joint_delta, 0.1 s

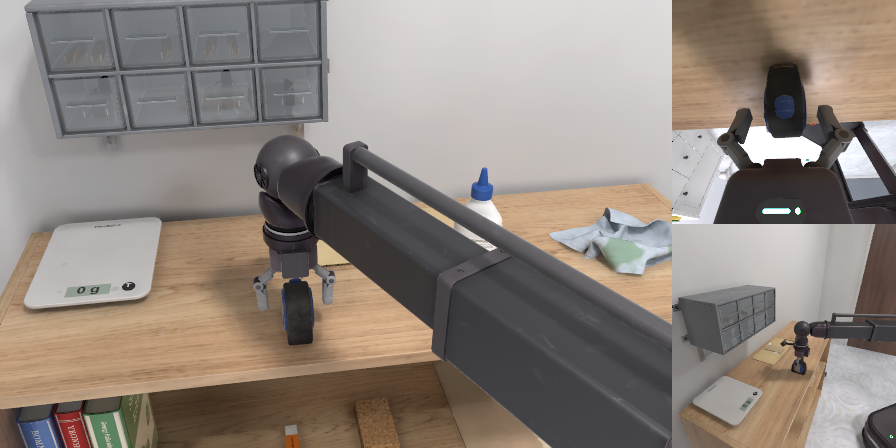R joints 19 168 170 0 -90 27, 821 -272 841, 0 0 -100, -72 -70 0, 70. Torso joints 537. Camera 388 218 1354, 51 -69 -52, -80 -60 -1

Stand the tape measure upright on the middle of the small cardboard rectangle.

T492
